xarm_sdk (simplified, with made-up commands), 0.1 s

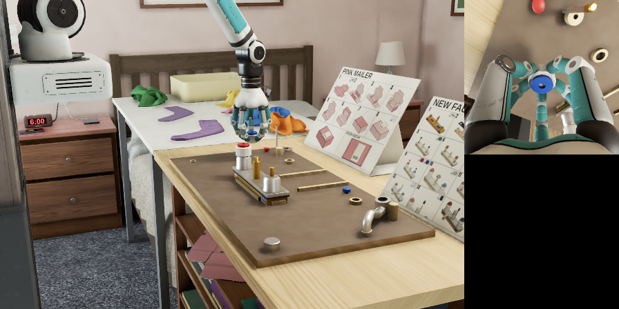R 617 201 91, 0 0 -100, -32 -95 0, 35, tips 0 -26 145, 25 -9 145, 15 22 145, -15 20 145, -24 -7 146. Base. Camera 5 -1262 457, 34 90 -26, 93 -36 -2
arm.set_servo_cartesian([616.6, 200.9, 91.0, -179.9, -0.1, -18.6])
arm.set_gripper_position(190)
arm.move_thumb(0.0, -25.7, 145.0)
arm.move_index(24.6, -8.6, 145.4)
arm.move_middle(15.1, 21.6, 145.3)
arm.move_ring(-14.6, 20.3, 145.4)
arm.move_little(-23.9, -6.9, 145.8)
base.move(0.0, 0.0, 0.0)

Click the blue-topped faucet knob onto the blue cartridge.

arm.set_servo_cartesian([604.4, 160.5, 123.4, -180.0, 0.0, -18.0])
arm.set_gripper_position(111)
arm.move_thumb(0.0, 1.3, 128.1)
arm.move_index(-14.0, 4.4, 116.7)
arm.move_middle(-7.2, -10.2, 117.6)
arm.move_ring(8.6, -11.9, 116.3)
arm.move_little(15.1, 3.2, 116.8)
